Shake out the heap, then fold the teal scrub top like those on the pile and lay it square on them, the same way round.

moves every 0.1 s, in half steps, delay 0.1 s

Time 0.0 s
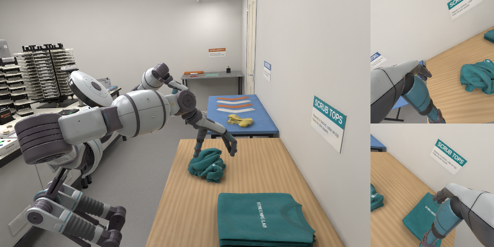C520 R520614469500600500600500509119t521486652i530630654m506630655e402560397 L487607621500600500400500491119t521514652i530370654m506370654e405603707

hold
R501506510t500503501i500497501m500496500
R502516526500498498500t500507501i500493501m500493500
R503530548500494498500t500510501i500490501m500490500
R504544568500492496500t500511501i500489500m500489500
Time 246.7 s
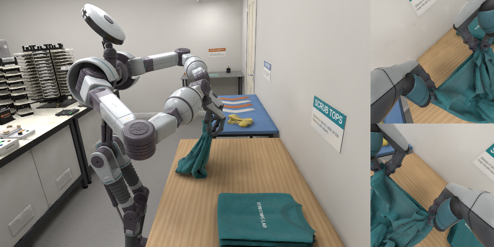C520 R528626548475597498596525510000t522545653i531564655m506562653e452588451 L533626602476597508408475530000t522454653i529434655m506437653e492541716

R555530493500500502500 L555530493500500500500
R553532493 L551534493500500500500
R549538493 L549540493502500502500
R545542493500500500500 L546542495
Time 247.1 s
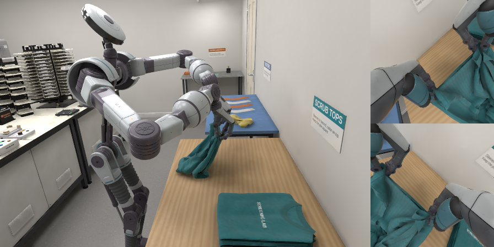C520 R539632546473596497596527510000t522545653i531564655m506562653e456590455 L544632601475596508408473530000t522454653i529434655m506437653e495545711

R544546495500500502500 L545546493e516518473
R544546495 L544546495500500500500
R544544495 L544544495500500502500
R542544495500502500500 L542546497
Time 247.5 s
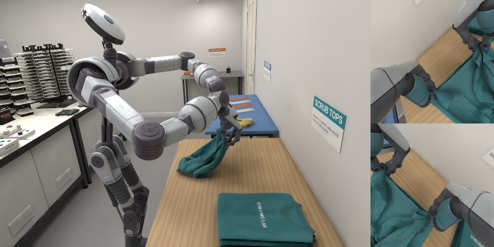C520 R548641545472596497595528510000t522545653i531564655m506562653e459593459 L553641599473596509409472530000t522454653i529434655m506437653e499549705

R544544495500502502500 L544544495500500500500
R544544495 L545544493500500500500
R540550495e517510523 L540548495e514522469
R536552494498500500500 L534552496500500500500e512522471
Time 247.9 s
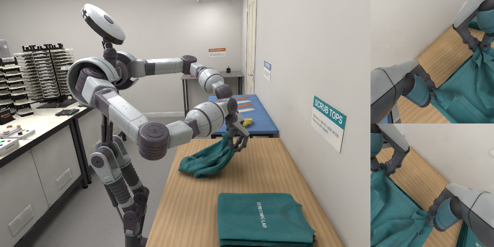C520 R556650544470596498595530509000t522545653i531564655m506561653e462596464 L562650598472595509409470530000t522454653i529434655m506437653e501554700

R532552496 L532552496500500500500
R532552496500500500500 L532552496
R532554496 L532556496500500500500
R534554494500500500500 L534554496500500500500
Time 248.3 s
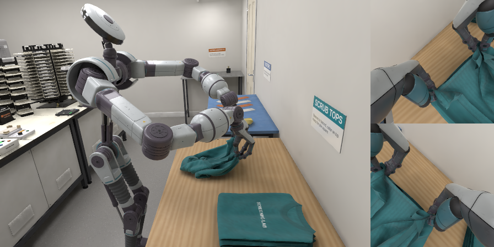C520 R563661544469595497595531509000t522545653i531564655m506561653e465599469 L569661598471595509410469530000t522454653i529434655m506437653e504560694

R534552496 L532554494
R530554496 L532554496500500500500e510528467
R528556498 L528556496e508528466
R526556498 L528552498e506530468
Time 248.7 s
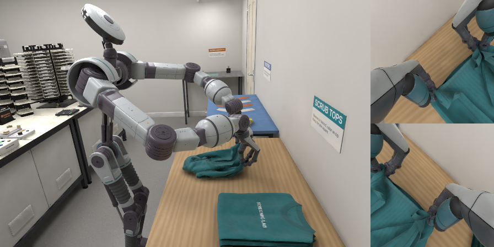C520 R570672543469595497595531509000t522545653i531564655m506561653e467603475 L576672597470595509410469530000t522454653i529434655m506437653e506567687

R522544497 L520546497e504528474
R514534499 L514536499
R508518499 L508518499
hold
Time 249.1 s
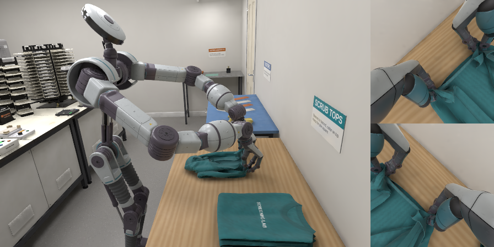C520 R574681543469595497595531509000t522545653i531564655m506561653e469606480 L580681597470595509410469530000t522454653i529434655m506437653e507572682

L500498500
R498500500
hold
hold
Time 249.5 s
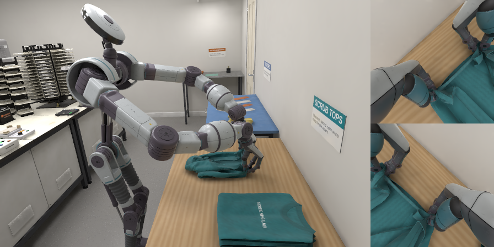C520 R574681543470595497595531509000t522545653i531564655m506561653e469606480 L580681597471595509410469530000t522454653i529434655m506437653e507573681

hold
R502498500
L500500500
hold
hold
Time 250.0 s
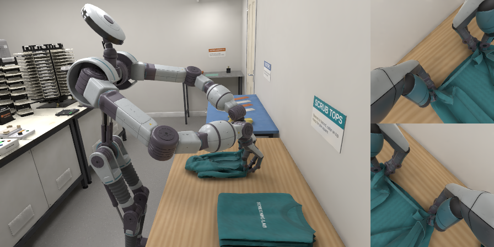C520 R574681543470595497595530509000t522545653i531564655m506561653e469606480 L580681597471595509410469530000t522454653i529434655m506437653e507573681

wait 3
L506502500
L508504499t503474489i500516492m500503497
L510504499t500495497i500498498m500490500
L508502499t499511500i500483501m500485501
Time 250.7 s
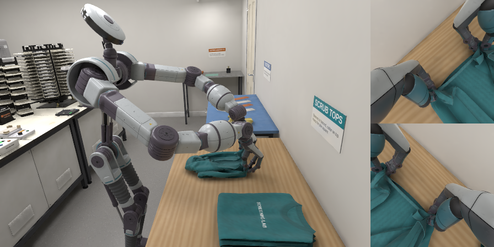C520 R574681543470595497595530509000t522545653i531564655m506561653e469606480 L581681597471595509410469530000t522454653i530434655m506437653e507573681

L508500501t499516501i499483500m500482501
L506502498t499518502i499483501m500485502
L506502498t500508501i500494500m500493501
L506502498i500499500
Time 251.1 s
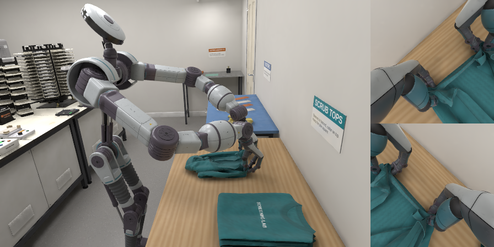C520 R574681543470595497595530509000t522545653i531564655m506561653e469606480 L582682596471595509410469530028t521466653i530417655m506418654e507574680

L506500500t500499500i500502500
L506502500i500502500
Lt500499500
hold
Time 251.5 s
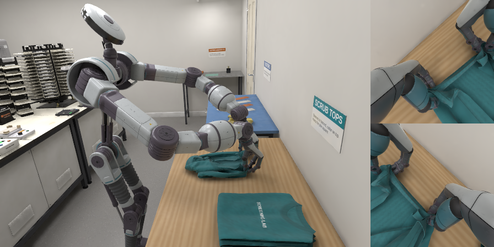C520 R574681543470595497595530509000t522545653i531564655m506561653e469606480 L583682596471595509410469530031t521468653i530416655m506416655e507574679

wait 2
L500496500
L502484500500500498500
L506468500498500494500
L506448500497498490500
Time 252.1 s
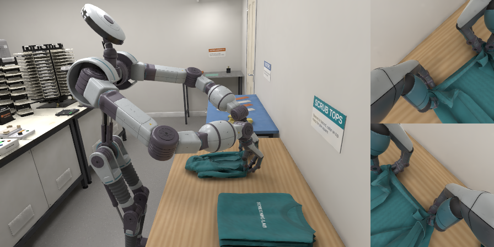C520 R574681543470595497595531509000t522545653i531564655m506561653e469606480 L583681596471595509410469530030t521467653i530417655m506416655e507574679

L498434500495496486500e496458538
L484428499495492484500e493452544
L472428496495488484500
L464432494497486486500
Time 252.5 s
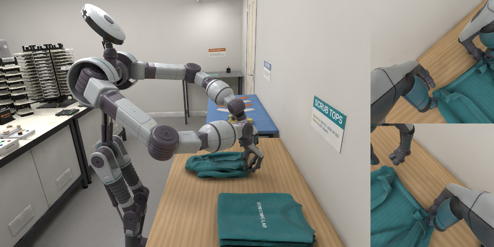C520 R574681543470595497595530509000t522545653i531564655m506561653e469606480 L584669596480598506406479528030t521467653i530417655m506416655e506566686

L462436492497486488500
L455446487497482488500e492476528
L443462482499476490500e495484516
L431478478501472492500e500496502
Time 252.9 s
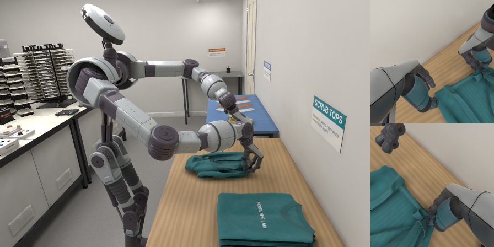C520 R574681543470595497595530509000t522545653i531564655m506561653e469606480 L576656594490599502402490518030t521467653i530417655m506416655e504560694

L429482475501470492500e502502494
L428486473501470492500e505506486
L430488473501472492500e507508478
L441490478500476494500e510506477
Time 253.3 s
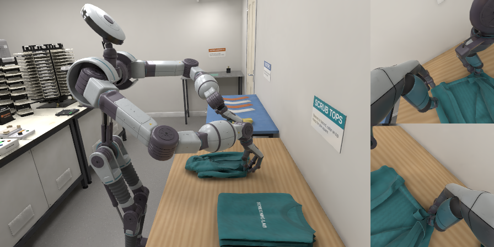C520 R574681543470595497595531509000t522545653i531564655m506561653e469606480 L563652589496600500400496498030t521467653i530417655m506416655e504560694

L455494485502482496500
L474498492
hold
hold
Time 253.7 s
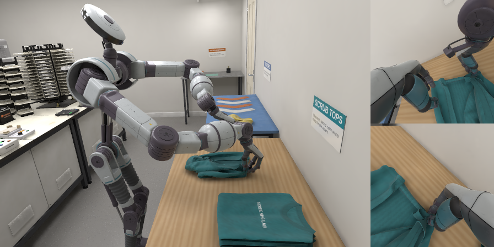C520 R574681543470595497595531509000t522545653i531564655m506561653e469606480 L553650586501600500401500485030t521467653i530417655m506416655e505561691

hold
L500502500
hold
hold
L498502500
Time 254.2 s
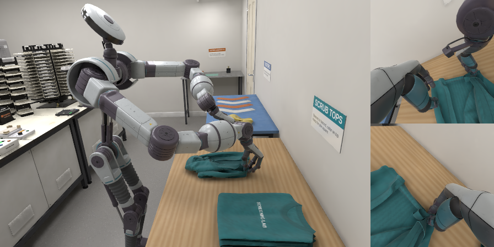C520 R574681543470595497595530509000t522545653i531564655m506561653e469606480 L553650586500600500401500485030t521467653i530417655m506416655e505561690

hold
hold
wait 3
L489502491500492500500
L475504482500486500500
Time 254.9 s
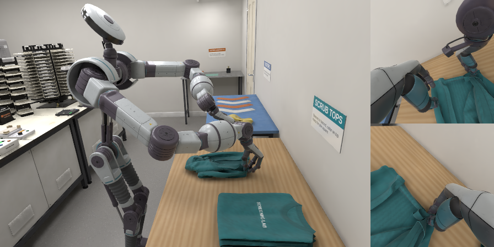C520 R574681543470595497595530509000t522545653i531564655m506561653e469606480 L553650586500600500401500485030t521467653i530417655m506416655e505561690

L456506471500478500500
L446506464500470500500e515520447
L438506460500468500500
L436506460500468500500
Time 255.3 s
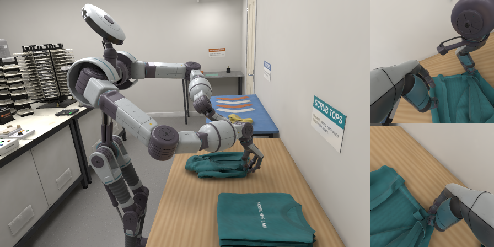C520 R574681543470595497595531509000t522545653i531564655m506561653e469606480 L546651581500600500404500471030t521467653i530417655m506416655e507565684

L436508460502468500500
L438510460502466502500e511534429
L440520462502470502500e506536432
L444532466502476500500e502538440
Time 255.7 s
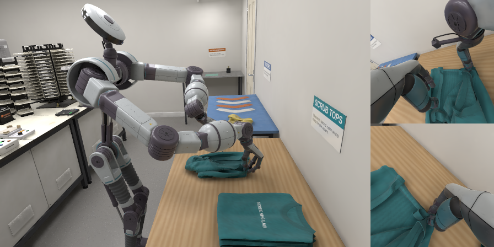C520 R574681543470595497595531509000t522545653i531564655m506561653e469606480 L533653573500600500413500450030t521467653i530417655m506416655e510572671

L454534475502482500500e503522448
L467524482500486500500e507496456
L485510491e506486474
Le503492488
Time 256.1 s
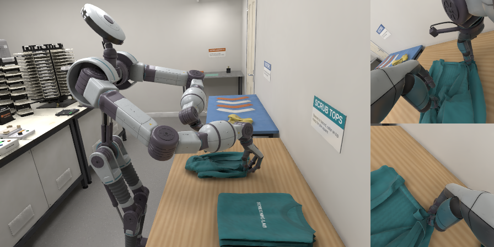C520 R574681543470595497595531509000t522545653i531564655m506561653e469606480 L524658567501600500421500438030t521467653i530417655m506416655e511576660

hold
L500500500500500502500
hold
hold
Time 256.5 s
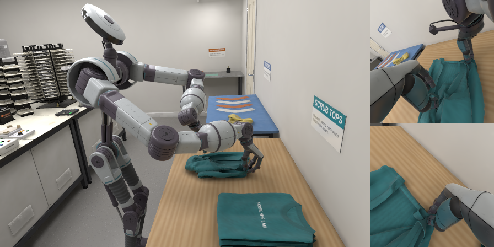C520 R574681543470595497595530509000t522545653i531564655m506561653e469606480 L523659567500600500422500438030t521467653i530417655m506416655e511575659

hold
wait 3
L502508498500498500500
L504518494500496500500
L505530488500492500500
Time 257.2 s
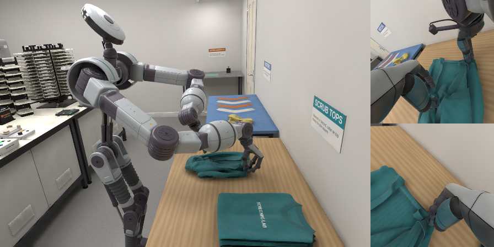C520 R574681543470595497595530509000t522545653i531564655m506561653e469606480 L523659567500600500422500437030t521467653i530417655m506416655e511575659

L505538484500490500500
L505544484500490500500
L505544488500492500500e496524476
L503544492e495520482
